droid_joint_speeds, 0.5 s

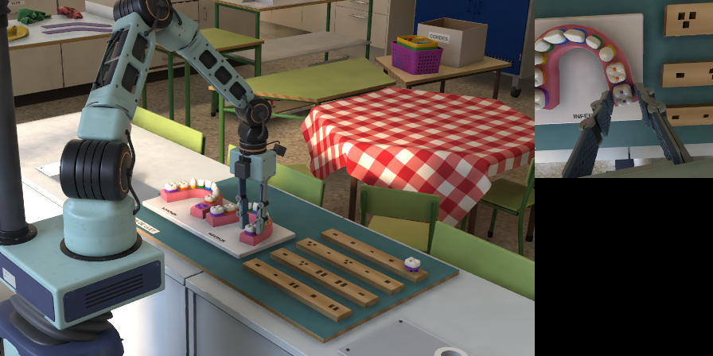R joints -41 45 -36 105 37 42 -27, 505 112 79, 0 -1 -100, 21 -98 1, 37. Torso joints 331. Base. Camera -650 -1184 882, 63 68 -37, 74 -67 2

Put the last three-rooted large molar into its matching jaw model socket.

[0.21, -0.07, -0.03, -0.15, -0.14, 0.18, -0.39, 0.71, 0.000, 0.000, 0.000, 0.000]
